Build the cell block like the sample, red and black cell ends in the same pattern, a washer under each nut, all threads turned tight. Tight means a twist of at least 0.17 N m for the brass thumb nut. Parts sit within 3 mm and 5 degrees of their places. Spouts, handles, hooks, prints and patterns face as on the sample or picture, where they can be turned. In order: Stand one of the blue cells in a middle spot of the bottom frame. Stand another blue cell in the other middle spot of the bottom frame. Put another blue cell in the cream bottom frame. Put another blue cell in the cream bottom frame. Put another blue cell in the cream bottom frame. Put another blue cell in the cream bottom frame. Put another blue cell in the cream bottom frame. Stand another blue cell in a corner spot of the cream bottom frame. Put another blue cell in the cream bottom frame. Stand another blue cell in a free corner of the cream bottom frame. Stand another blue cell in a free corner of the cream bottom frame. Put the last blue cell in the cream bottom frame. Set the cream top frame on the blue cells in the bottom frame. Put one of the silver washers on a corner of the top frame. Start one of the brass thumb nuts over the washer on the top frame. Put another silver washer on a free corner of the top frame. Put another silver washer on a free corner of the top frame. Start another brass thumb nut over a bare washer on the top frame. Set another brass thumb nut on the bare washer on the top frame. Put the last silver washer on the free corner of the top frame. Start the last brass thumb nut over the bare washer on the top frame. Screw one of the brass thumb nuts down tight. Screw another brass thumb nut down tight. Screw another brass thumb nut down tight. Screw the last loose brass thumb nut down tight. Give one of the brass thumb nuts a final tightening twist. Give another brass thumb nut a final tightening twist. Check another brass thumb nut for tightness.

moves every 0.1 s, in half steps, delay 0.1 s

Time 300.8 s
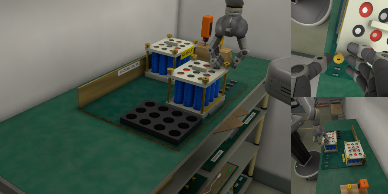C527 R579611548500600500402500520031t500472676i530526678m500526678r470526678e586466484

R501500498500386500500e536490517
R501500498500384500500
R501500498500384500500t500505500i500496500m500495500r500496500
R503500499500386500500
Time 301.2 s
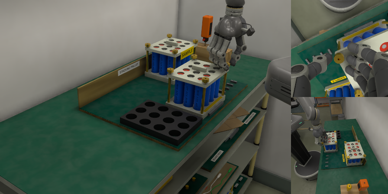C527 R579612547500600500423500436031t500472676i530526678m500526678r470526678e594464488

R502500501500396500500t500505500i500496500m500495500e525496513
R500500500500414500500t500505500i500496500m500496500r500496500
R498500499500454500500t500501500i500500501m500499500r500500501e522498511
R500500500500512500500t500504499i500499500m500499500r500499500
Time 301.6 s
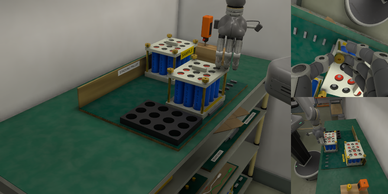C527 R579612547500600500483500402021t500476676i530521678m500520678r470521678e600464491

R500500500500562500500t500509497i500497499m500496499r500498499
R498500499500594500500t500513495i500494498m500493498r500495498
R498500499500612500500i500495498
R498500499500618500500t500512496i500496499m500492498r500496499e465506484
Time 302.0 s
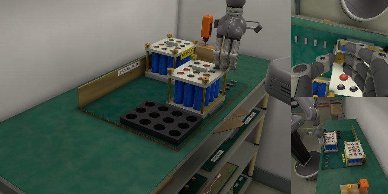C527 R579612548500600500437500423018t500479676i530518677m500520678r470519677e596464489

R497498498500616500500
R496498500500616500500t500510497
R497500501500618500500t500509497m500493497e458510480
R497500501500618500500t500508497i500501500r500501500
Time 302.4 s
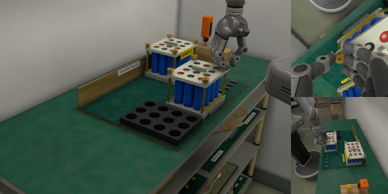C527 R579612548500600500401500489018t500479676i530515676m500520678r470516676e591465487

R496500502500616500500t500506498m500495498r500501501
R498498503500616500500i500502501m500494498r500502501e453518477
R499498502500618500500t500506498
R499500502502618501500
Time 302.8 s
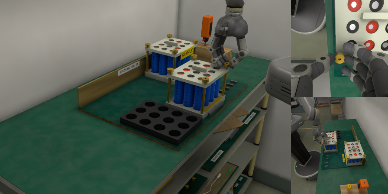C527 R579612548500600500437500577018t500479676i530516677m500520678r470517677e579470481

R501500503502616501500e445528474
R501498503500616500500t500506498
R501498503500618500500
R502500504500618500500
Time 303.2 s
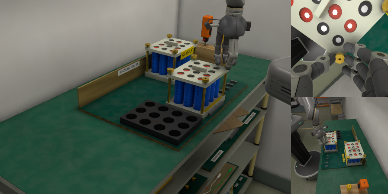C527 R579612548500600500520500598018t500479676i530517677m500520678r470517677e567476476

R503500502500616500500e436550474
R502498501500616500500m500495499
R503500499501616498500t500506498
R504500500500616500500
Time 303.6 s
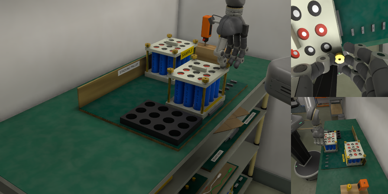C527 R579612548500600500589500546019t500479676i530517677m500521678r470518677e554487470

R503500499500616500500t500505498e445568479
R503500499500616500500i500501500r500501500
R504500498500616500500
R502500497500616500500
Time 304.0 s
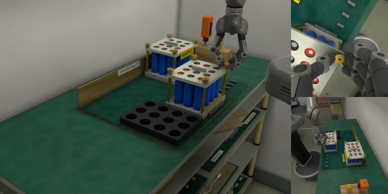C527 R579612548500600500595500470019t500478676i530517677m500520678r470518677e545498466

R501500498498616499500t500506498m500495498e462576486
R501500498499616502500t500507498i500499500m500495498r500499500
R501500498499606502500t500504499m500497499
R501498498500584500500t500501500i500499500m500499500r500499500
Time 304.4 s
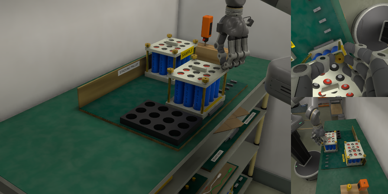C527 R579612548500600500528500404019t500478676i530517677m500520678r470518677e536518463

R499500497500556500500t500498500i500502500m500501500r500502500
R499500497500526500500t500497500i500504500m500503500r500504500
Rt500496500i500505500m500504500r500505500
Rt500496499i500506500m500506500r500505500
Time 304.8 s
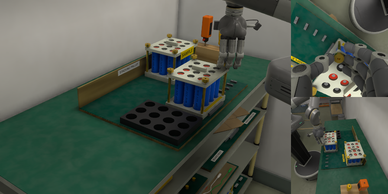C527 R579612547500600500493500400023t500475676i530519677m500522678r470520677e534523462

Ri500505501m500504500r500504501
Ri500504501r500504501
R502500501500488500500t500499500
R502500501500462500500
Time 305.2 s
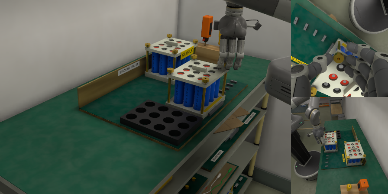C527 R579612547500600500494500400031t500472676i530525678m500526678r470525678e534522462

R500500500500434500500i500501500
R502498501500406500500
R502498501500390500500e528434512
R502500501500384500500
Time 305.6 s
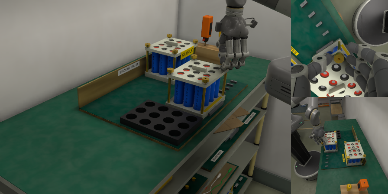C527 R579612547500600500540500408031t500471676i530526678m500526678r470526678e537513463

R500500500500384500500
R500498500500384500500
R502498501501384498500
R501500503500384500500
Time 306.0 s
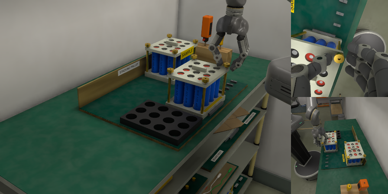C527 R580612548500600500599500484031t500471676i530526678m500526678r470526678e548494468

R499500502500384500500e550442521
R499498502500386500500
R500498500500386500500
R500500500500384500500
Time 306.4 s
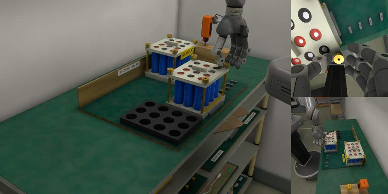C527 R579612548500600500575500566031t500471676i530526678m500526678r470526678e560481473

R500500500500384500500e556456524
R500498500500384500500
R498500499500384500500
R500500500500386500500e551472523
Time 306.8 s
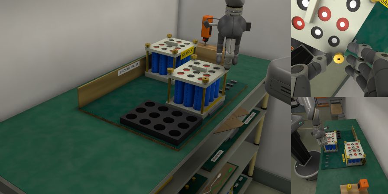C527 R579612548500600500496500600031t500471676i530526678m500526678r470526678e573472479

R500498500500386500500
R498498499500384500500
R498500499500384500500e543482521
R501500498500386500500
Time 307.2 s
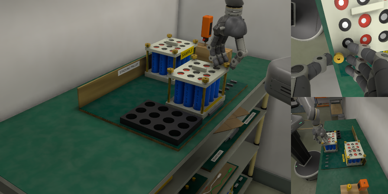C527 R579611548500600500420500560031t500471676i530526678m500526678r470526678e584467484

R501500498500386500500
R500500500500384500500e536490517
R501500498500384500500
R501500498500384500500
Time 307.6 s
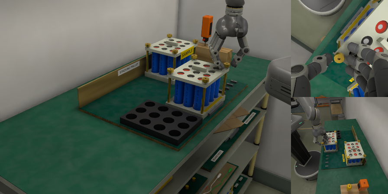C527 R579612548500600500403500476031t500471676i530526678m500526678r470526678e592465487

R501500498500386500500t500505500i500495500m500494500r500495500
R500500500500386500500e526496515
R500498500500394500500t500505500i500495500m500494500
R500498500500416500500t500505500i500496500m500496500r500496500
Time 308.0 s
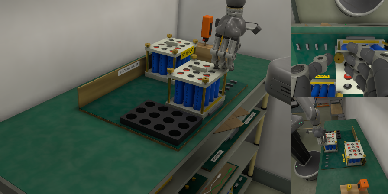C527 R579612547500600500456500410024t500475676i530522678m500522679r470522678e599464491

R502500501500456500500t500503499i500499500m500498499r500499500e520500510
R500500500500512500500t500508497i500497499m500496498r500497499
R498500499500560500500t500512495i500495498m500493497r500496498
R498500499500594500500t500511496
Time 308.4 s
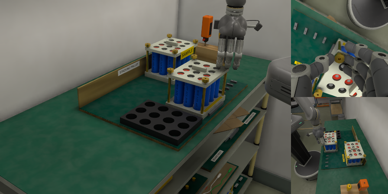C527 R579611548500600500471500404020t500477676i530519678m500521678r470519678e600464491

R498500499500612500500t500512496i500495499m500491498r500495499
R498500499500618500500i500497499m500490497
R498500499499618502500
R496500500499618502500e464508483
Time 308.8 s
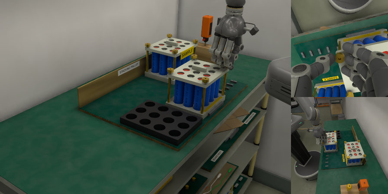C527 R579612548500600500410500457019t500479675i530514676m500521678r470514676e595464489

R496500500500618500500t500510497
R497500501500618500500t500509497m500491497r500501500
R497500501500618500500t500508497i500501500
R498500503500618500500i500501501m500492498e452516479
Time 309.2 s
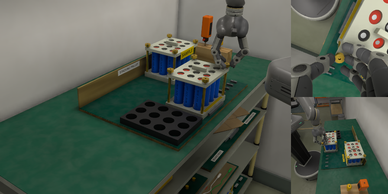C527 R579612548500600500410500543019t500478675i530514676m500521678r470514676e587466485

R498500503500618500500t500507498
R498500503500618500500i500501501
R501500503500618500500e449524477
R501500503500618500500m500493498r500501501
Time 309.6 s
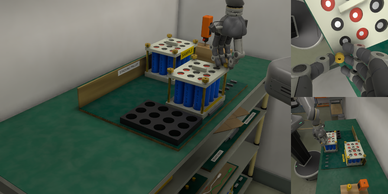C527 R579612548500600500476500597019t500478676i530515677m500520678r470515676e576471480

R499500502500618500500
R501500503500616500500t500507498i500501500e439536473
R502500501500616500500t500506498r500501500
R502500501501616498500m500494498
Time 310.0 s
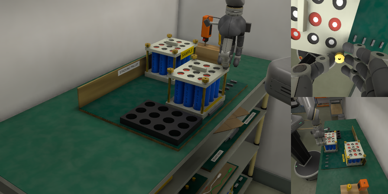C527 R579611548500600499560501580020t500478676i530515677m500520679r470516677e564478474

R502500501501616498500t500505498i500501500
R502500501500616500500e439560473
R503500499500616500500t500506498
R503500499500616500500t500507498m500493498
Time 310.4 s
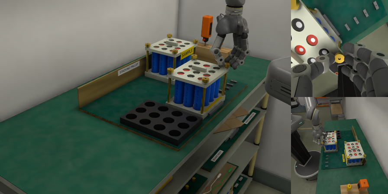C527 R579611548500600499600500504020t500477676i530516677m500520679r470516677e551491469

R501500498500616500500i500499500r500499500
R501500498500616500500t500508498
R501500498500616500500
R501500498500616500500
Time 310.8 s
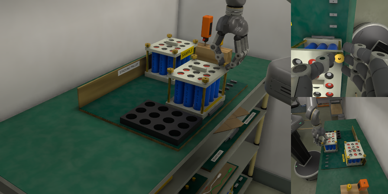C527 R579611548500600500566500425020t500478676i530516677m500521679r470516677e541506464

R501500498500606500500t500504499m500496499
R501500498500586500500t500500499m500499500
R501500498499558502500t500498500i500502500m500501500r500502500
R501502498497526501500t500497500i500504500m500503500r500504500
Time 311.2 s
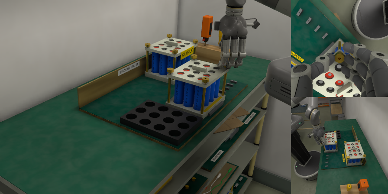C527 R579611548500600501499501400021t500476676i530515677m500521679r470516677e536517462

R500500500t500497500i500505500m500504500r500505500
R500500500t500495500i500507501m500506500r500507501
Ri500507501m500504500r500506501
Rt500498500m500502499r500505501
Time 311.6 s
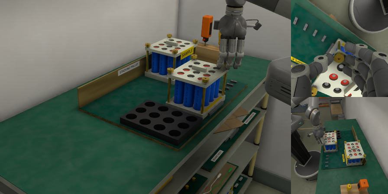C527 R579611547500600499493499400030t500472676i530521677m500525679r470521677e536518463

R500500500500488500500
R500500500500462500500i500502500r500502500
R501500498500434500500e512464503
R503500499502408501500r500501500
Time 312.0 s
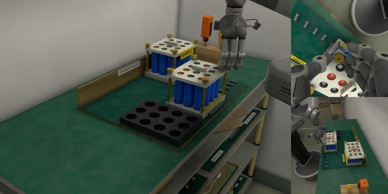C527 R579612547500600499513499401032t500471676i530525678m500526678r470525678e537513463

R502500501502392501500
R502498501500386500500
R501498503501386498500
R501500503501386498500
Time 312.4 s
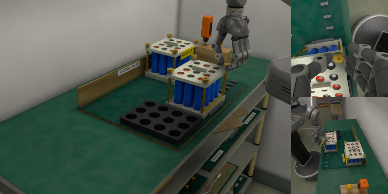C527 R580612547500600499581500442032t500471676i530526678m500526678r470525678e546498466

R500500500500386500500
R502498501500386500500
R502498501500388500500e552446522
R500498500500386500500
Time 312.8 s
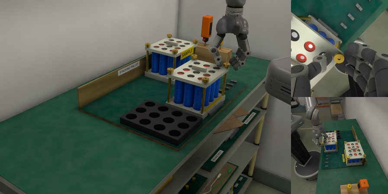C527 R580612548500600500597500525032t500471676i530526678m500526678r470526678e557484471

R499500502500386500500
R499500502500386500500
R500500500500386500500e554464523
R498498499500388500500
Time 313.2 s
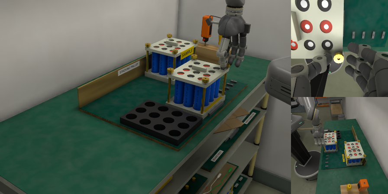C527 R579612548500600500543500590032t500471676i530526678m500526678r470526678e570474477

R498498499500388500500
R500500500500386500500
R500500500500386500500e543480521
R498500499500388500500
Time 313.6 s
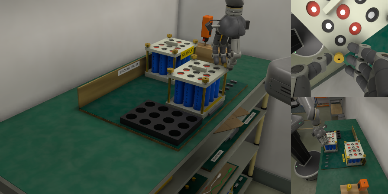C527 R579612548500600500459500591032t500471676i530526678m500526678r470526678e581468482

R498500499500388500500t500506499i500496500m500495500r500496500
R500498500500386500500
R501498498500396500500m500495500r500496500
R501500498500418500500t500505500i500496500m500495500r500496500e522494511
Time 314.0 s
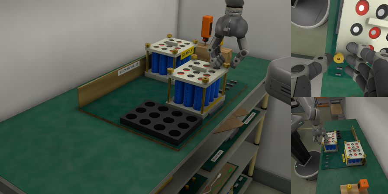C527 R579611548500600501404500528025t500475676i530523678m500523678r470523678e590465486

R500500500500456500500t500501500i500501500m500499500r500501500
R499500502500512500500t500503499i500499500m500498499r500499500
R499500502500560500500t500508497i500498499m500496498r500497499
R499502502500592500500t500513495i500494498m500494497r500494498
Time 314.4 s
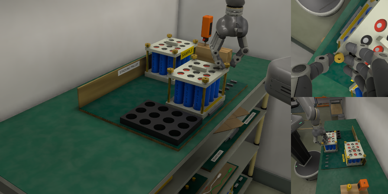C527 R579611548500600501401500514022t500476676i530522678m500521678r470521678e589465486

R500500500500610500500m500494498
R498500499500616500500t500512496i500495499m500494499r500496499e454516480
R497500501500616500500m500493498
R496500502500616500500m500492498r500498500
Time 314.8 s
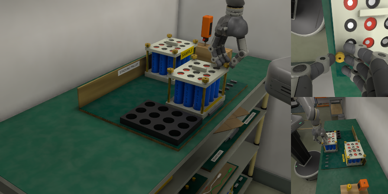C527 R580612548501600500442500582018t500479675i530516676m500521678r470516676e581468482

R498500503500614500500t500511496m500491498e449526477
R498500503500614500500i500499500
R498500503502616501500r500499500e444532473
R501500503502616501500
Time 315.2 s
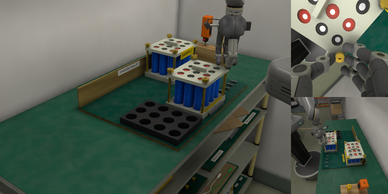C527 R579611548501600500525500597018t500479675i530515676m500520678r470514676e569474477

R501500503500614500500t500510497
R501500503500614500500i500501500e438550475
R501500503500616500500t500509497m500492497r500501500
R503500502500616500500t500508498i500501501m500493498
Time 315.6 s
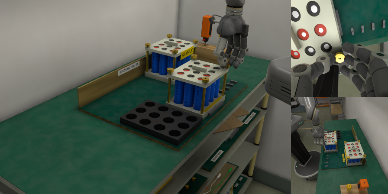C527 R579611547500600500590500543018t500479675i530515676m500520678r470514676e557484471

R503500502500616500500t500507498i500501501
R503502499500616500500r500501501
R503502499501614498500t500507498i500501500m500494498r500501501e447574475
R503500499500614500500t500506498r500502501
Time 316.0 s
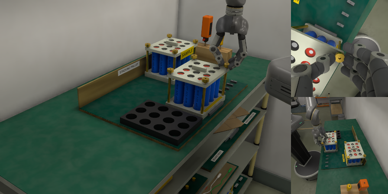C527 R579611547500600500591500459018t500479676i530516677m500520678r470515677e545498466

R503500499500616500500t500505498i500501500m500495498
R503502499498616499500i500501500
R503502499498606499500t500503499m500497499
R501500498500584500500t500501500i500499500m500500501r500499500
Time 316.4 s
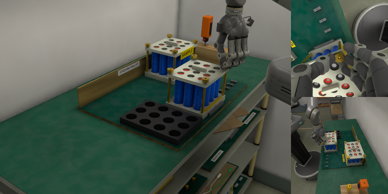C527 R579611548500600500528500404018t500478676i530517677m500520678r470516677e537513463

R501500498500556500500t500499500i500501500m500502500r500501500
R504502498499526502500t500497500i500503500m500503500r500502500
R503502499499508502500t500496500i500504500m500504500r500504500
R503500499t500495500i500506500m500505500r500507500
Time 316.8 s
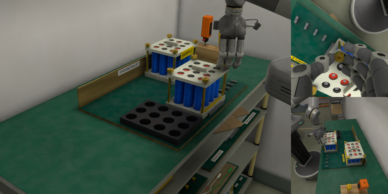C527 R579611547499600500493500400023t500476676i530518677m500522678r470517677e536518463

Rt500495500i500506501r500507501
Rt500497500i500505501r500506501
R500496500500494500500t500499500
R499486502500482500500i500502501
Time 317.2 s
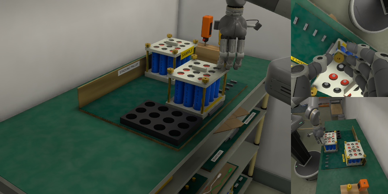C527 R579611547499600500493500400031t500471676i530524677m500526678r470524678e536517462

R495478504500464500500
R490478508500442500500r500501500
R488482509501426498500
R486486508500418500500e524450503
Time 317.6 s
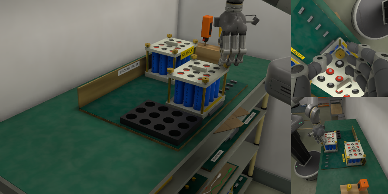C527 R578607549500600500527500404032t500471676i530526678m500526678r470525678e540507463

R486490508500414500500
R487492511500414500500
R487492511500416500500
R488494509500416500500
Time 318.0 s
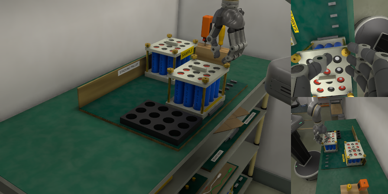C527 R575605551500600499580500440032t500471676i530526678m500526678r470526678e547496465

R488496509500414500500
R488496509502414501500
R488496509502416501500
R488496509500416500500
